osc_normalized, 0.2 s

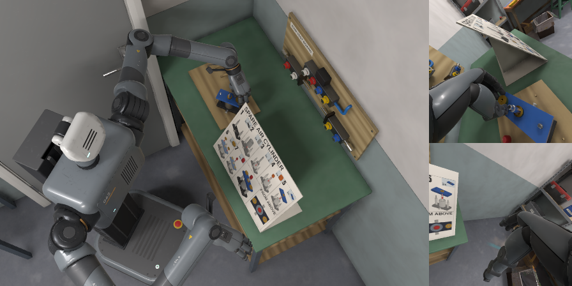R 505 0 295, 0 0 -100, 100 0 0, 96, tips 17 -13 122, 29 106 124, 6 107 125, -18 107 121. L 277 598 110, 1 1 -100, -84 54 0, 20, tips 17 -28 123, 25 -66 125, 6 -65 125, -13 -40 66. Camera 621 -265 1745, -20 35 -91, 91 41 -4

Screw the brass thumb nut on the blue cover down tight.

[0.000, 0.002, 0.000, 0.000, 0.000, 0.001, -1.00, 0.000, 0.000, 0.000, 0.000, 0.000, 0.000, 0.000, 0.000, 0.000, 0.000, 0.000, 0.000, 0.002, -0.001, -0.008, 0.005, 0.018, -0.522, 0.95, 0.006, -0.100, -0.025, -0.007, 0.043, -0.013, 0.000, 0.043, -0.019, 0.001, 0.000, -0.019]
